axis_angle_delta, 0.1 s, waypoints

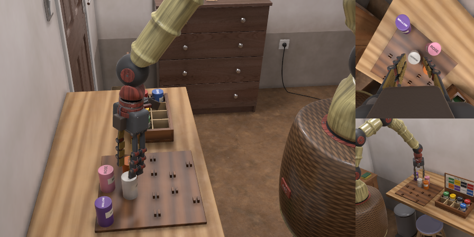R 635 -91 122, 11 8 -99, 61 -79 0, 52. Base. Camera 623 752 809, -12 -83 -54, -99 15 0

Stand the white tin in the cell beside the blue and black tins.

position: 0.0 0.1 -0.9; rotation: -0.43 -0.84 -0.33 0.6
base: 0.0 -0.1 0.0
